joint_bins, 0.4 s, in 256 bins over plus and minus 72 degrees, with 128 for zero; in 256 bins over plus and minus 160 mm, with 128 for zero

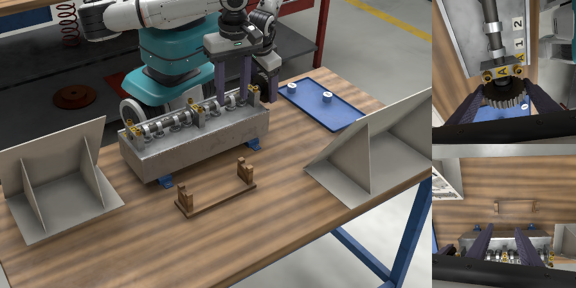R joints 115 44 -96 90 -72 101 69, 480 -240 287, 0 0 -100, -37 -93 0, 50. L joints 122 -3 -125 97 129 -71 153, 354 32 128, -12 26 -96, -96 21 17, 90. Torso joints 378. Base. Camera 1214 -1028 995, -55 55 -62, 71 71 0

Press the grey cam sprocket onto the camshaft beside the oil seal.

128 128 128 128 128 128 128 100 128 127 128 128 128 128 128 203 128 128 128 128
